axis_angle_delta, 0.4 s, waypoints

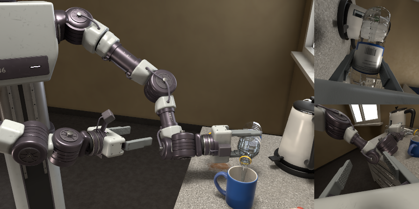R 423 275 161, -25 94 -21, 97 26 0, 88. L 576 606 125, 43 90 2, 2 -3 100, 57. Camera 1110 -28 554, -82 44 -37, 47 88 0

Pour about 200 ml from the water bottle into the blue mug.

right position: 0.0 0.0 0.0
left position: 0.0 -0.1 0.3; rotation: 0.87 0.50 0.02 1.1; gripper: 5.4
